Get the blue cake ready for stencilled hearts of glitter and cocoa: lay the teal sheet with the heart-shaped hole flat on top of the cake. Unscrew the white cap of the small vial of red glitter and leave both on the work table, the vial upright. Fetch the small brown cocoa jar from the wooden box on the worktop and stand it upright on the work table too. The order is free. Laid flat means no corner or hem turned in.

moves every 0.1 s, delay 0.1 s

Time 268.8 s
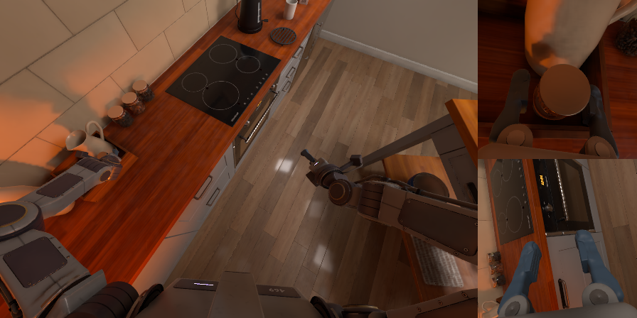C570 R557627296490564576571558460040e569535231 L355664311438560549562500578059e386587242

L500500501500500500460
L500500500500500500460
L500500500500500500460
L500500500500500500490
L500500500500500500490
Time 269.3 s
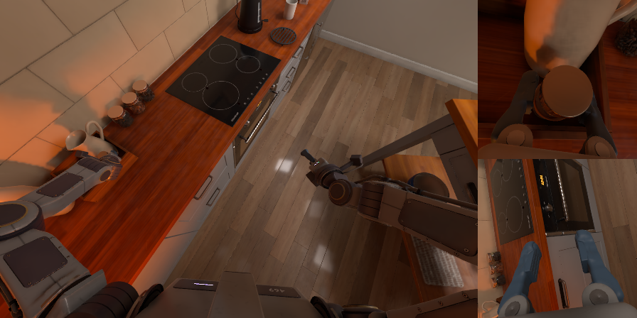C570 R557627296490564576571558460040e569535231 L355664311437560549562500578041e386587243

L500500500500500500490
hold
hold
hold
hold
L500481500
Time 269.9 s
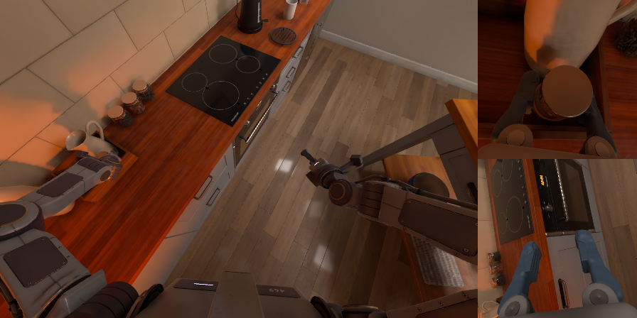C570 R557627296490564576571558460040e569535231 L355664311437560549562500578041e386587243

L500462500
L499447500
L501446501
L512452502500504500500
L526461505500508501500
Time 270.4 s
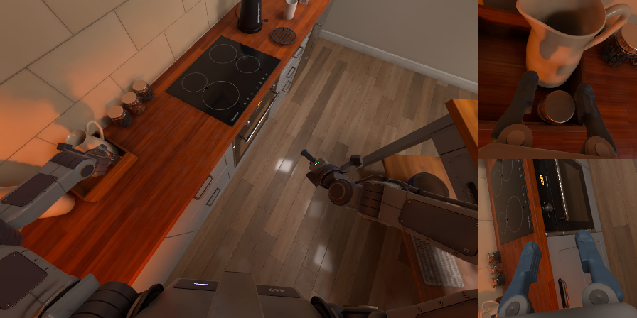C570 R557627296490564576571558460040e569535231 L356645312438561550563500577042e382580234

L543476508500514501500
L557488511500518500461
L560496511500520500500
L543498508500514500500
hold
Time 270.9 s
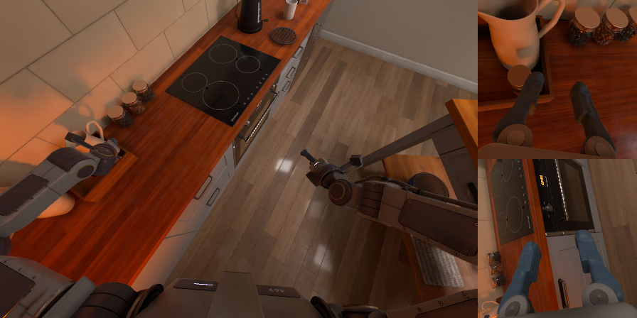C570 R557627296490564576571558460040e569535231 L377639315451560563579500561025e381578233

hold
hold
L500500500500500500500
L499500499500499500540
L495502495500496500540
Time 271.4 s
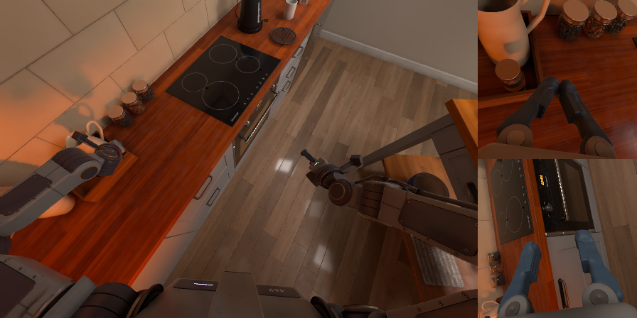C570 R557627296490564576571558460040e569535231 L379639315452560564580500560000e382578233

L490504490500493500540
L487506486500491500540
L485506484500490500540
L485506483500489500540
L485506483500489500540
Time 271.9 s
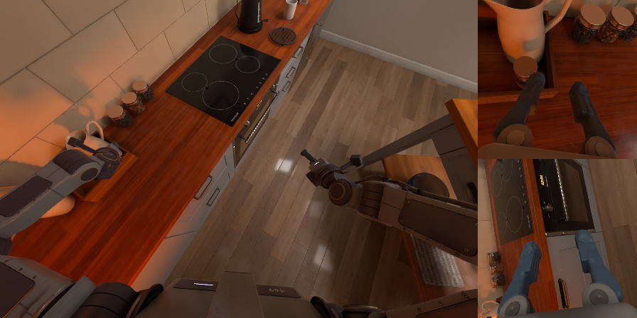C570 R557627296490564576571558460040e569535231 L373641310445560558572500569037e381579232

L485506484500488500535
L486506484500489500500
L490504489500492500500
hold
hold
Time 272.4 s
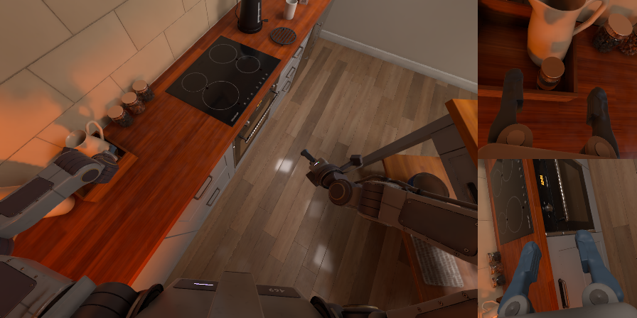C570 R557627296490564576571558460040e569535231 L368643304438560550562500578072e381579232

hold
L492516505500500500484
L485531511
L480541514
L481540515
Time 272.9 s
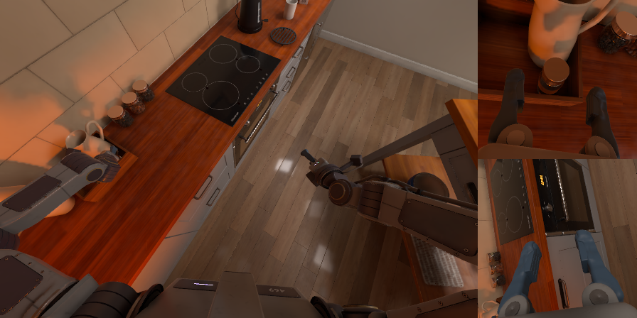C570 R557627296491564576571558460040e569535231 L364651307437560549562500579063e383581236

L484533512e507514517
L487525510e505514511
L489519508e504512509
L490517508e505511508
L494511506e503508505
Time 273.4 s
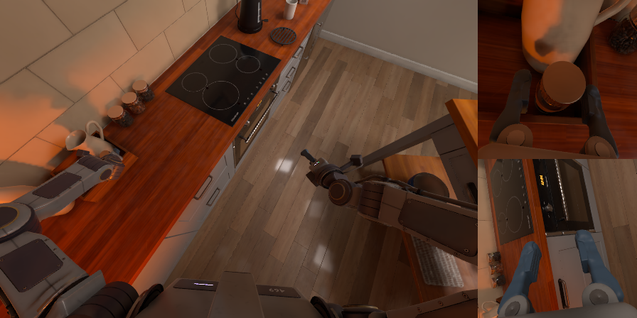C570 R557627296490564576571558460040e569535231 L358663312437560549562500579056e386586242

L497506503500500500500e501506502
hold
L500500500500500500460
L500500500500500500460
L500500500500500500460
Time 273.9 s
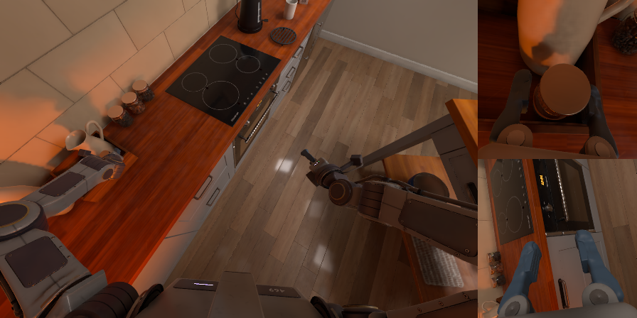C570 R557627296490564576571558460040e569535231 L357664313437560549562500579050e386588243

L500500500500500500460
L500500500500500500460
L500500500500500500490
L500500500500500500490
L500500500500500500490
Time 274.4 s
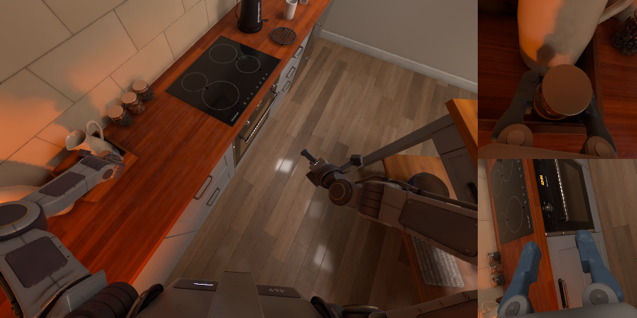C570 R557627296490564576571558460040e569535231 L357664313437560549562500579041e386588243

hold
hold
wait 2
L500481500
L500462500
L499448500
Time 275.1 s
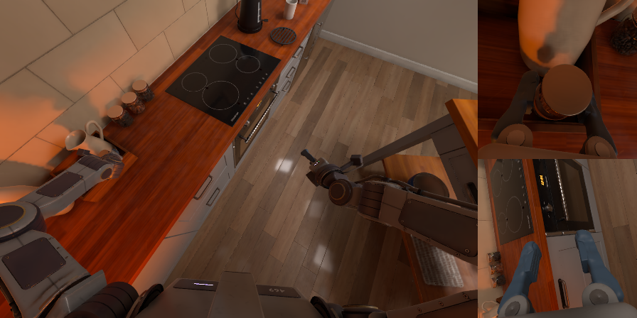C570 R557626296490564576571558460040e569535231 L358659312437560549562500579041e385585240

L501446501500501500500
L512452503500504500500
L525460506500508500500
L542474509500514500500
L556487511500518500500
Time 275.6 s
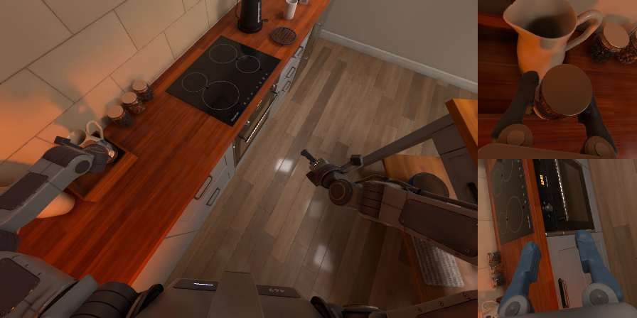C570 R557627296490564576571558460040e569535231 L365640314442560555568500573041e381580233

L564495512500521500500
L567498512500522500500
L568498512500523500500
L568498511500523500500
L569498511500523500500
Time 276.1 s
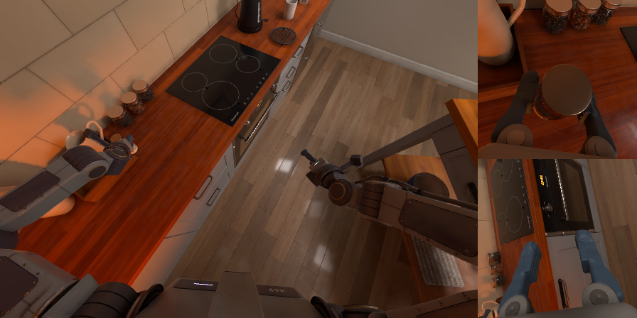C570 R557627296491564576571558460040e568535231 L396638319464560571589501545041e384577237

L569498511500523499500
L569498511500524499500
L569498511500524499500
L570498510500523499500
L570498510500523499500
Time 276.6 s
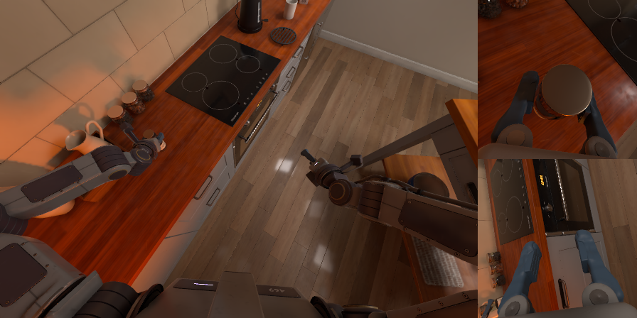C570 R557627296491564576571558460040e568535231 L422638323487560579599500516041e390574245

L570498510500523500500
L569498510500523500500
L569497510500523499500
L569498509500524499500
L569497509500524499500
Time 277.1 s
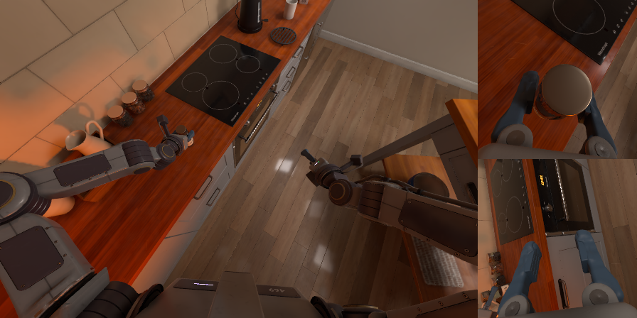C570 R557627296491564576571558460040e568535231 L452637327514561578598500482041e401572256

L569497508501523500500
L569497508501523499500
L566498507500522499500
L546498505500516499500
L524498502
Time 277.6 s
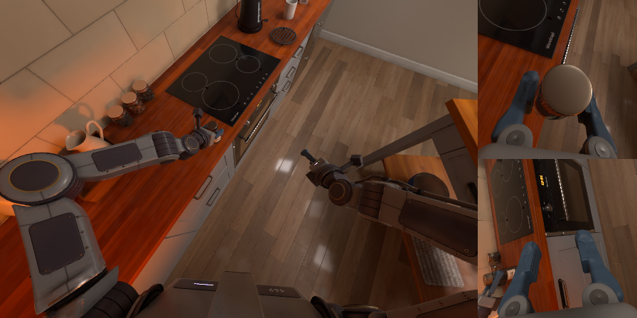C570 R557626296491564576571558460040e568535231 L480637331538560570588500452041e415572264

hold
hold
hold
hold
B501498497
B504494492
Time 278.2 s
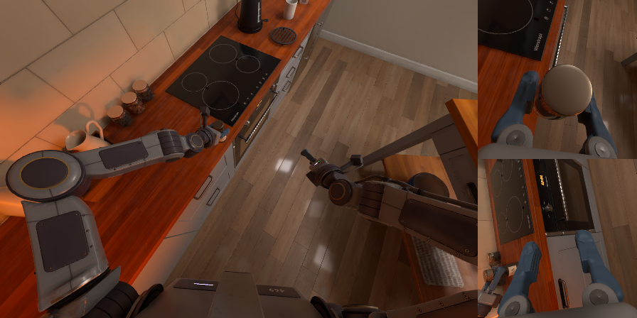C570 R557627296490564576571558460040e569535231 L482637330540560569587500450041e416573264

B507489486
L502499501 B510484481
B512480475
B515476470
B518472464
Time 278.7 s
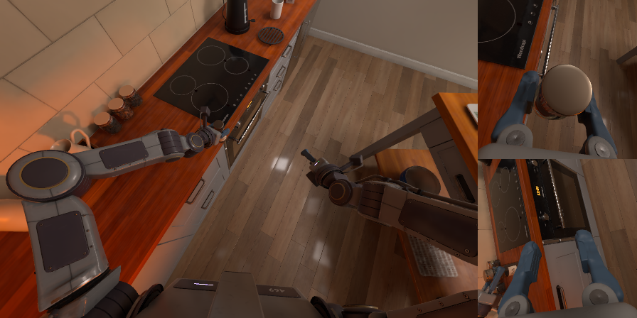C569 R566625300491564576570558459040e579533235 L492635336541560569586500449041e427571272

B520468459
B522463454
B524459450
B526456445
B527453441
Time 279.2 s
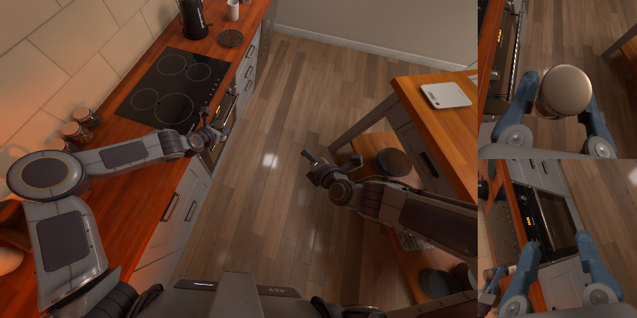C570 R569626297493564577569558457040e582534231 L495636335543560568585500447041e431572274

B529450437
B531446434
B532444431
B533441428
B534439425
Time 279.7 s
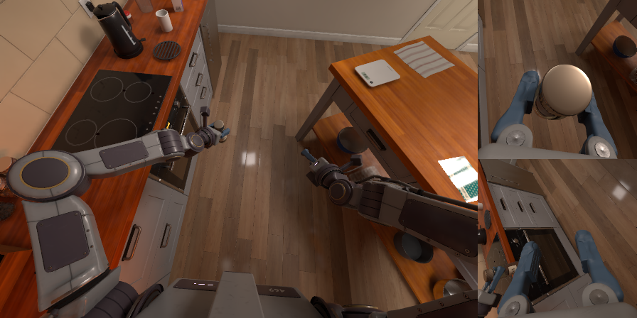C569 R572624301494564577569558457040e585532234 L499634339543560567584500446041e435570279

B535438423
B535436421
B536435420
B537434419
B537434419
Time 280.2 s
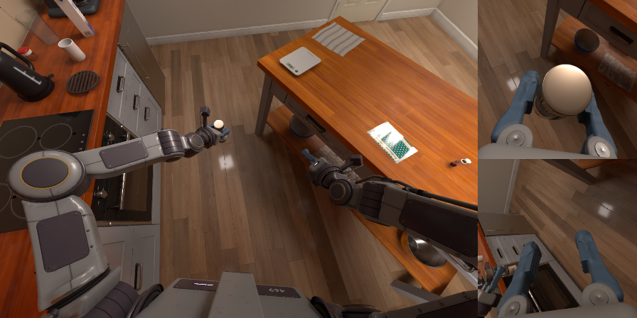C569 R574621304494564577569558456040e588530238 L501632342544560567584500446041e438567283

B537434418
B536434418
B536434419
B536435421
B536437422
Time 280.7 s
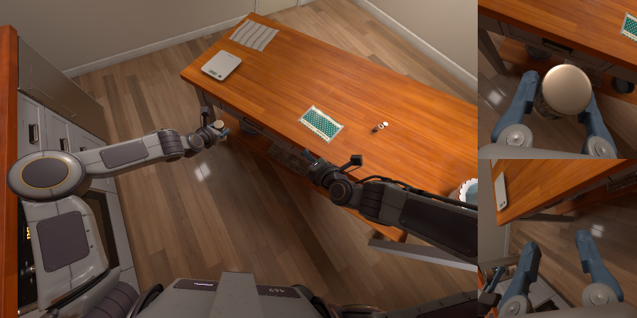C568 R574625300494564577569558457040e588533234 L501635338543560567584500446041e437571279

B534439424
B533441426
B533443429
B532445432
B530447436
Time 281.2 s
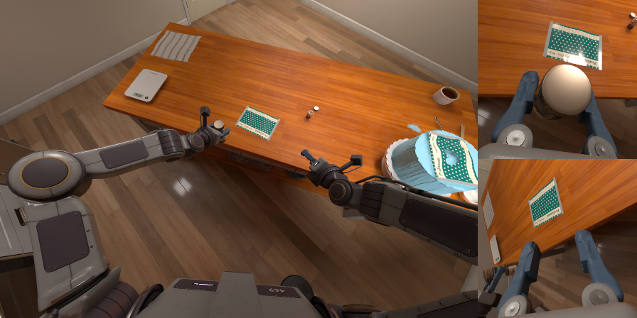C569 R574622300495564577568558456040e582530234 L501632339544560567583500445041e431568277

B528451439
B527454443
B525458447
B523461452
B521466456
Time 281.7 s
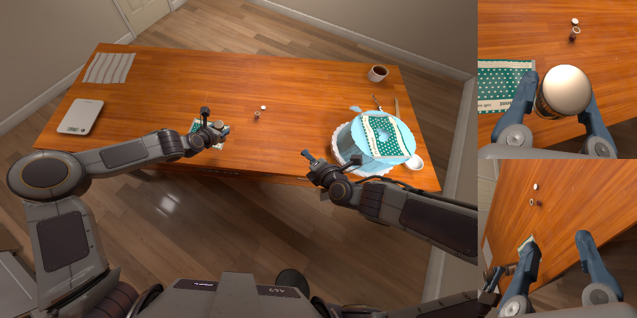C569 R568626306492564576570558458040e581534240 L494636342542560568585500448041e429572280

B518470461
B516474467
B514478472
B511482478
B508487483
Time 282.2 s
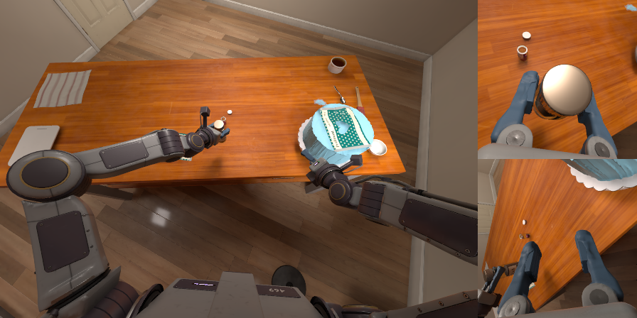C569 R562621304492564576570558459040e573529238 L487631340541560569586500448041e421567276

B506491489
B503496495
hold
hold
L497521498
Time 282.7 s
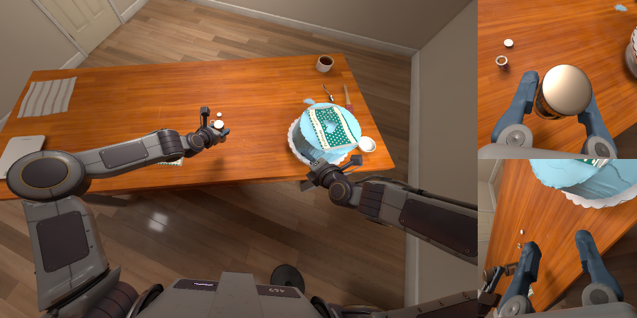C568 R557624302489564576571558461040e570532237 L481634335539560570588500452041e416570267

L496543497500499500500
L493560494
L493561494
L494550495500499500500
L496537497
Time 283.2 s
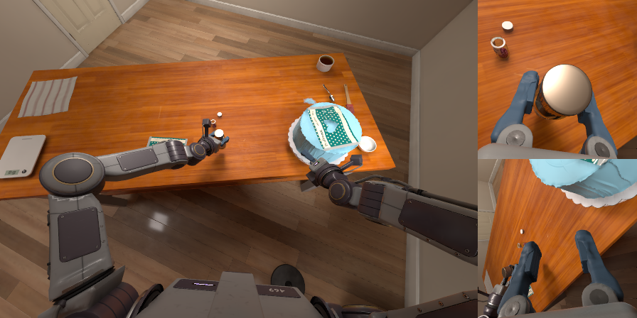C568 R558624302489564576571558461040e570532237 L480654334538560570588500452041e418583270

L498525498
L499518499
L499511499
hold
L500501500
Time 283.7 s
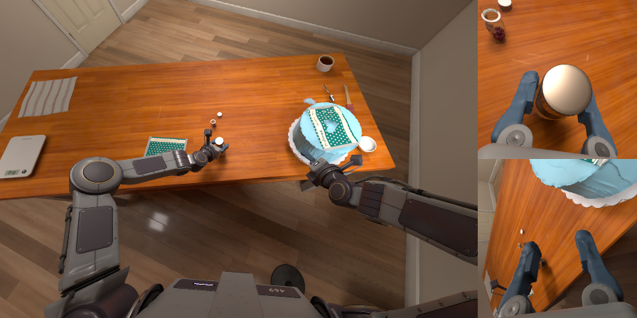C568 R558624302489564576572558461040e570532237 L479663333538560570588500453041e420588271

hold
hold
hold
hold
L501499501
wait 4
L500501500
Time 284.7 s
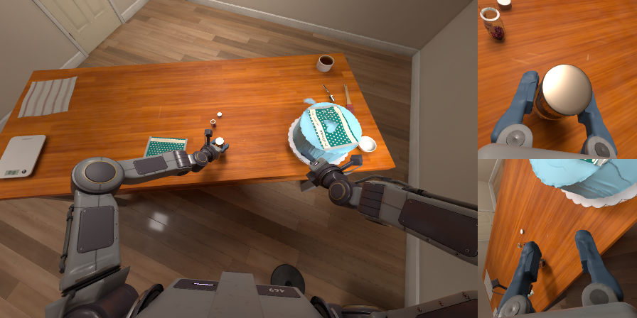C568 R558624302489564576571558461040e570532237 L479664333538560570588500453041e420588271

hold
L500502500
hold
hold
L500501500500500501525
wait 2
L500501500
hold
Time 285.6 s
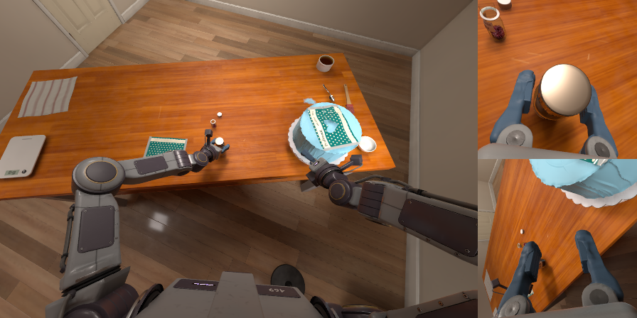C568 R558624302489564576571558461040e570532237 L479664333537560570588500453057e420588271

hold
L499498497
L492485486
L485471474
L481457468
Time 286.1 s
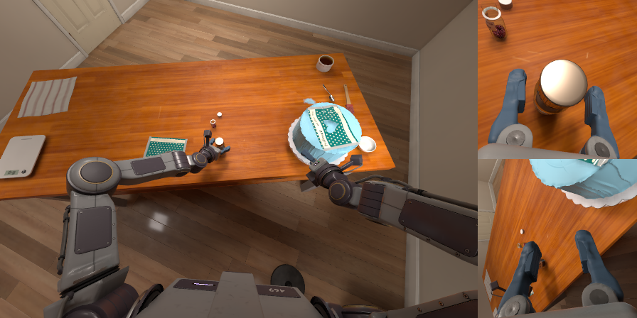C568 R558624302489564576572558461040e570532237 L477659329537560571588500453066e416585269

L483451469
L487445474
L489446480
L493461487
L497480494
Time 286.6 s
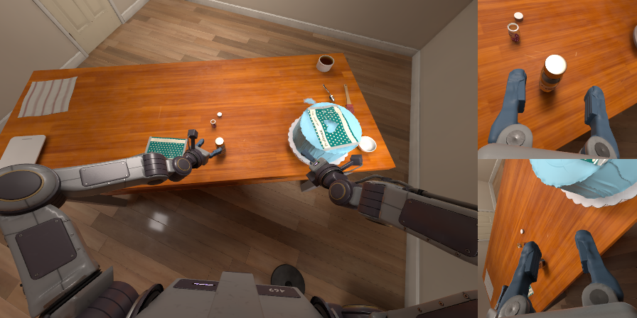C568 R557624302489564576571558461040e570532237 L471638318537560571588500453066e403570260

hold
hold
hold
hold
hold
